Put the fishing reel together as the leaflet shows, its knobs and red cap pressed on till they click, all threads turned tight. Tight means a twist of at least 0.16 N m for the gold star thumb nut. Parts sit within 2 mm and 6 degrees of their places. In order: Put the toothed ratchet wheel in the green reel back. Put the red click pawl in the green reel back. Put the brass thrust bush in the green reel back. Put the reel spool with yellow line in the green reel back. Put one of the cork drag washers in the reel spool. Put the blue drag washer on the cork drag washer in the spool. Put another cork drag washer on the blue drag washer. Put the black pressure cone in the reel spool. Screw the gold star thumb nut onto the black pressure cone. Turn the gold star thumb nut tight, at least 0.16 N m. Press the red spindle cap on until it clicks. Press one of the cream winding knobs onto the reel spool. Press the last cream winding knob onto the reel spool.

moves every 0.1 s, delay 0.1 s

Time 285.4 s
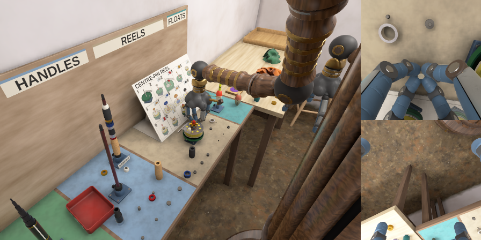C539 R639644441500600500405500531195t500390679i609500679m500609679r391500679e701589359 L520684477500600500537500407008t500515678i514500679m500487679r486500679e585588399

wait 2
L500495498
L500491498
L500486499
L500481499
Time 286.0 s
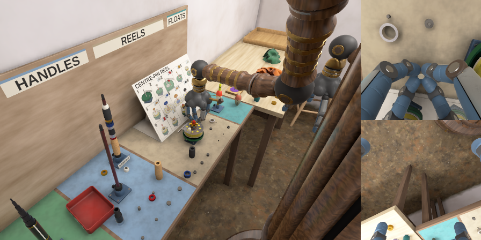C539 R639644441500600500405500531195t500390679i609500679m500609679r391500679e701589359 L520683477500600500537500407008t500515678i514500679m500487679r486500679e585588398

L501474498500501500500e509497502
L500469494e510497500
L498469481500504500500e508501489
L496470468500507500500
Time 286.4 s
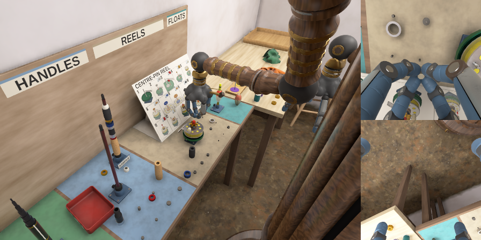C539 R639644441500600500405500531195t500390679i609500679m500609679r391500679e701589359 L520672476500600500536500407008t500515678i514500679m500487679r486500679e589587398

L497470462499507500500
L499470463499507500500
L499478470499507500500
L499488478499505500500
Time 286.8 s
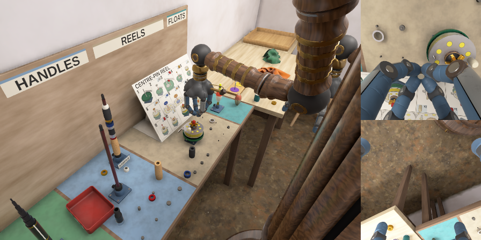C539 R639644441500600500405500531195t500390679i609500679m500609679r391500679e701589359 L519659461500600501526501403008t500515678i514500679m500487679r486500679e593590386

L499495488
L500498496499501499500
hold
L500500498499500500500
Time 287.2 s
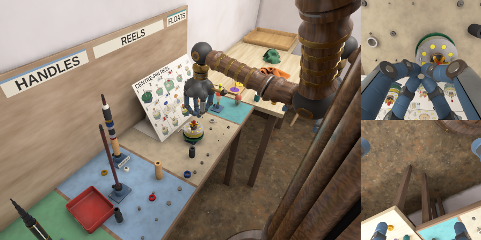C539 R639644441500600500405500531195t500390679i609500679m500609679r391500679e701589359 L519655456500600501521501402008t500515678i514500679m500487679r486500679e594590383

L500500498
L500501499
L501511499
L502521499
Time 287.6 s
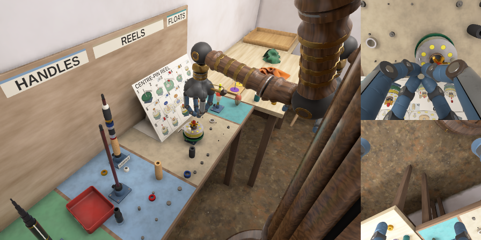C539 R639644441500600500405500531195t500390679i609500679m500609679r391500679e701589359 L519656456500600500521500402008t500515678i514500679m500487679r486500679e593590383

L502518500
L501509500
L500503499
L500502498
